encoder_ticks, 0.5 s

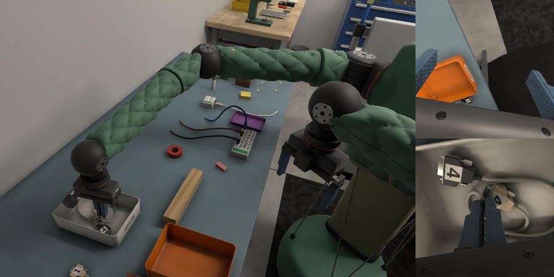R joints 93 37 -106 62 98 -78 163, 991 -378 839, 0 0 -100, 66 -75 0, 4. L joints 100 29 -83 113 -78 97 -95, 641 -15 1077, 0 0 -100, 0 100 0, 110. Torso joints 583. Camera 1098 190 1535, -51 -61 -61, -80 59 8
3104,2473,842,2759,3168,1159,3900,4,3180,2381,1099,3331,1159,3152,964,110,583

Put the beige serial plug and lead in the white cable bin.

3104,2472,843,2757,3169,1159,3898,30,3180,2381,1099,3331,1159,3152,964,110,583
